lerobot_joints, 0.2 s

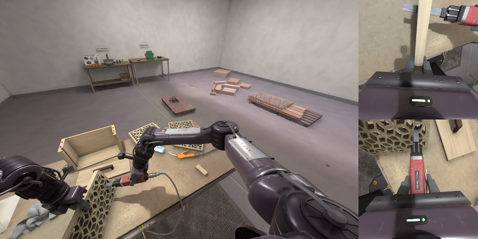R joints 76 27 -90 86 -58 -4 -105, 533 8 135, 12 41 -91, 94 -35 -4, 43. L joints 103 45 -120 96 -62 17 -60, 488 204 160, -7 -20 -98, -35 -91 21, 18. Torso joints 731. Base. Camera 135 -41 730, 72 -39 -57, -48 -88 0
{"right_j1.pos": 76.0, "right_j2.pos": 27.2, "right_j3.pos": -90.2, "right_j4.pos": 85.7, "right_j5.pos": -58.0, "right_j6.pos": -4.3, "right_j7.pos": -104.8, "right_grip.pos": 39, "left_j1.pos": 103.1, "left_j2.pos": 45.5, "left_j3.pos": -120.3, "left_j4.pos": 96.2, "left_j5.pos": -61.8, "left_j6.pos": 17.4, "left_j7.pos": -59.9, "left_grip.pos": 16, "t1.pos": 731.3, "forward.pos": 0.0, "left.pos": 0.0, "turn_left.pos": 0.0}

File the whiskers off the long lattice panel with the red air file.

{"right_j1.pos": 76.5, "right_j2.pos": 26.6, "right_j3.pos": -90.3, "right_j4.pos": 84.9, "right_j5.pos": -58.9, "right_j6.pos": -3.1, "right_j7.pos": -105.4, "right_grip.pos": 30, "left_j1.pos": 103.1, "left_j2.pos": 45.4, "left_j3.pos": -120.2, "left_j4.pos": 96.1, "left_j5.pos": -61.8, "left_j6.pos": 17.1, "left_j7.pos": -59.5, "left_grip.pos": 0, "t1.pos": 731.5, "forward.pos": 0.0, "left.pos": 0.2, "turn_left.pos": 0.0}
